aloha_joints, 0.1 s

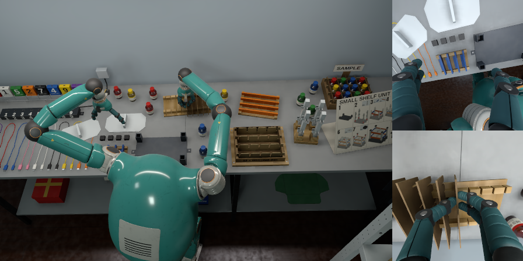R joints 126 28 -80 57 101 -89 -53, 601 37 69, -1 5 -100, -34 94 5, 0, tips 0 -10 145, 12 7 147, -12 8 146. L joints 75 132 -11 126 -41 98 -49, 294 326 248, 0 0 -100, 0 -100 0, 126, tips 0 75 145, 12 -74 147, -12 -74 147. Torso joints 346. Base. Camera -523 -407 1551, 54 19 -82, 26 -96 -5
[1.305, 2.300, -0.191, 2.202, -0.710, 1.713, -0.857, 1.00, 0.000, 0.075, 0.145, 0.012, -0.074, 0.147, -0.012, -0.074, 0.147, 2.206, 0.487, -1.396, 0.990, 1.762, -1.560, -0.932, 0.00, 0.000, -0.010, 0.145, 0.012, 0.007, 0.147, -0.012, 0.008, 0.146, 0.346, 0.000, 0.000, 0.000]

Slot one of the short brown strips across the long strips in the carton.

[1.307, 2.298, -0.197, 2.207, -0.713, 1.709, -0.857, 1.00, 0.000, 0.075, 0.145, 0.012, -0.074, 0.147, -0.012, -0.074, 0.147, 2.222, 0.488, -1.418, 0.986, 1.787, -1.555, -0.936, 0.00, 0.000, 0.002, 0.140, 0.012, -0.002, 0.142, -0.012, 0.000, 0.143, 0.348, 0.000, 0.000, 0.000]
